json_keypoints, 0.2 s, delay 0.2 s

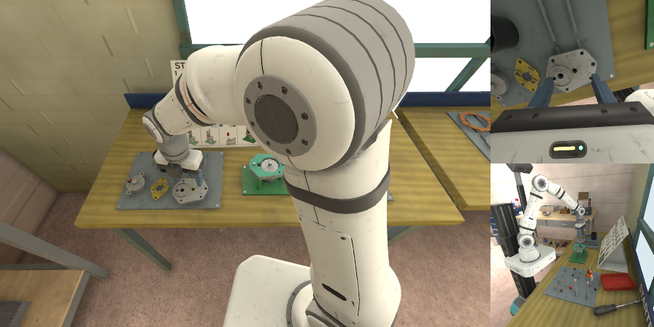R 302 413 75, 2 1 -100, 2 -100 -1, 64. Camera -3 167 605, 60 14 -79, 23 -97 0
{"arm": {"points": [299.4, 411.9, 194.9, 301.2, 454.4, 75.1, 302.6, 370.8, 74.7]}}

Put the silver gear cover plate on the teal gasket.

{"arm": {"points": [293.3, 438.2, 172.3, 281.7, 478.6, 52.3, 305.9, 398.5, 52.2]}}
